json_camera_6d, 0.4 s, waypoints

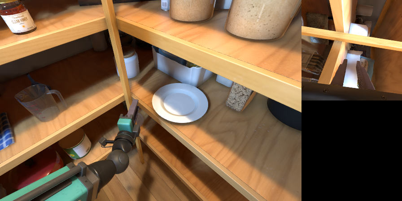R -67 22 696, 15 -65 74, -6 -75 -65, 30. Camera 565, -6 -71 -71
{"arm": {"position": [-0.067, 0.022, 0.696], "rotation": [-0.988, -0.053, 0.148, -0.057, -0.755, -0.653], "gripper": 0.030}}

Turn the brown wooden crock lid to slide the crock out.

{"arm": {"position": [-0.180, -0.065, 0.750], "rotation": [-0.994, -0.019, 0.112, -0.062, -0.740, -0.670], "gripper": 0.030}}
